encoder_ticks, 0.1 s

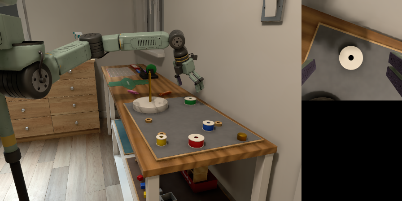R joints -58 101 90 79 93 75 -41, 876 213 92, 35 12 -93, 31 -95 0, 120. Torso joints 583. Base. Camera 382 -722 369, 29 91 -31, 95 -31 -2
1386,3200,3075,2948,3106,2904,1582,120,583,0,0,2048

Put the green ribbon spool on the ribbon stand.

1390,3183,3090,2945,3120,2887,1581,80,583,0,0,2048
